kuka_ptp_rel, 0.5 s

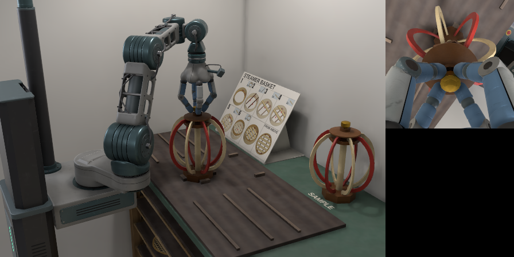R joints 70 -108 17 73 76 90 163, 429 -3 273, -1 -1 -100, -93 36 0, 23, tips 0 -20 157, 21 0 158, 0 22 158, -21 0 158. Torso joints 570. Base. Camera -318 -1316 753, 46 82 -35, 87 -49 -2

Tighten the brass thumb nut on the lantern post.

PTP_REL {A1 -0.09, A2 0.08, A3 -0.01, A4 0.03, A5 -0.01, A6 0.00, A7 0.02}
GRIP(34.0)
SET_thumb({thumb_x 0.0, thumb_y -7.8, thumb_z -0.3})
SET_index({index_x 9.1, index_y 0.0, index_z 0.5})
SET_middle({middle_x 0.0, middle_y 8.2, middle_z 1.3})
SET_ring({ring_x -10.1, ring_y 0.0, ring_z 1.1})
